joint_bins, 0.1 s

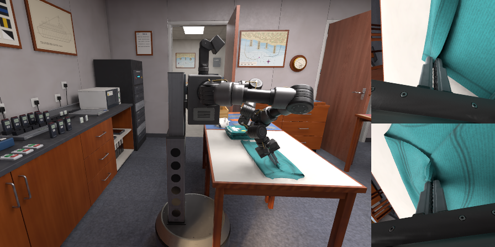R joints 92 24 -133 137 -76 -60 -60, 438 -248 31, 56 -2 -83, -83 3 -56, 3. L joints 92 0 -132 120 -76 -56 127, 500 104 27, 68 -4 -73, -73 3 -68, 4. Torso joints 695. Base. Camera -44 -1188 509, -1 96 -27, 100 1 0

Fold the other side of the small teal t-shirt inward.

130 125 124 129 130 128 131 12 130 124 124 130 127 129 136 14 128 128 128 128
